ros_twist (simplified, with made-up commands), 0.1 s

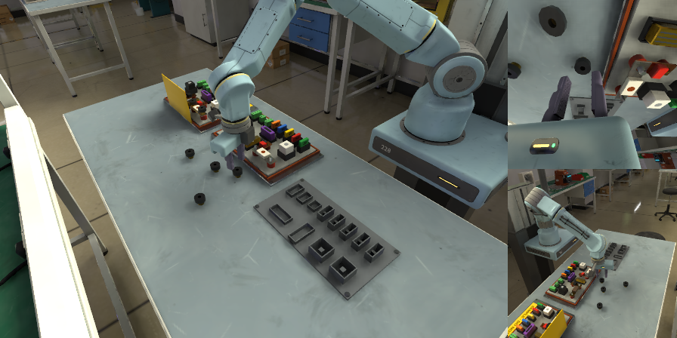R 571 -216 55, 0 0 -100, -94 -34 0, 33. Base. Camera 871 320 533, -41 -64 -65, -81 58 -6

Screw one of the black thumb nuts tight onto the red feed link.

twist: {linear: {x: -0.004, y: -0.003, z: -0.085}, angular: {x: 0.00, y: 0.00, z: 0.00}}
gripper: {position: 0.033}
cmd_vel: {linear: {x: 0.000, y: 0.000}, angular: {z: 0.00}}
